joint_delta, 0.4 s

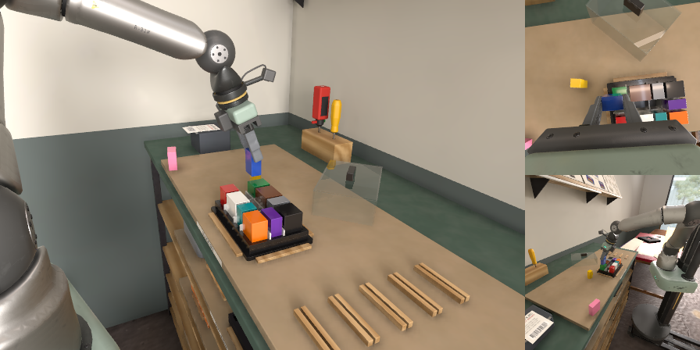R joints -77 49 -81 112 54 49 -3, 541 132 148, 33 -13 -94, -37 -93 0, 35. Torso joints 515. Base. Camera 37 -386 401, 66 64 -39, 70 -71 1

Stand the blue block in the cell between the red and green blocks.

R453473484564496472473465 B500500500
